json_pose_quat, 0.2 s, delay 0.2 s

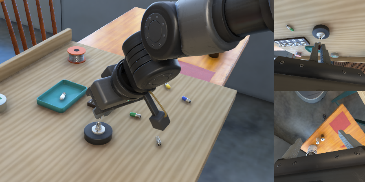R 455 27 247, 0 0 -100, 0 100 0, 110. L 262 669 72, 56 9 -82, -13 99 3, 8. Camera -246 926 486, 71 -46 -54, -50 -86 9
{"right": {"position": [0.455, 0.027, 0.247], "rotation": [0.000, 0.000, -1.000, 0.000], "gripper": 0.110}, "left": {"position": [0.262, 0.669, 0.072], "rotation": [0.298, -0.056, 0.952, 0.031], "gripper": 0.008}}

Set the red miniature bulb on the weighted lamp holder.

{"right": {"position": [0.456, 0.027, 0.247]}, "left": {"position": [0.262, 0.670, 0.064], "rotation": [0.317, -0.059, 0.946, 0.034], "gripper": 0.006}}
